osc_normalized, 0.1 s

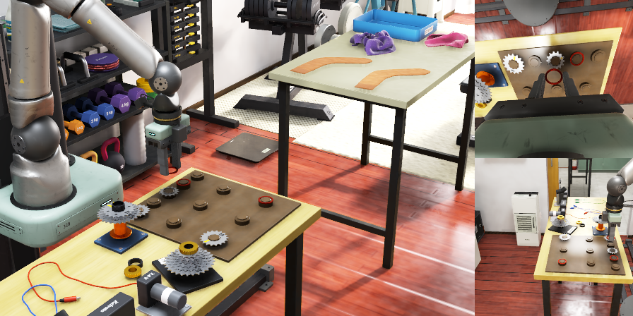R 348 139 86, 0 0 -100, -1 100 0, 35. Camera 1442 -1097 900, -53 73 -43, 81 58 -1

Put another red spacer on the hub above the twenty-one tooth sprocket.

[0.021, -0.132, 0.030, 0.000, 0.000, 0.000, 0.54]
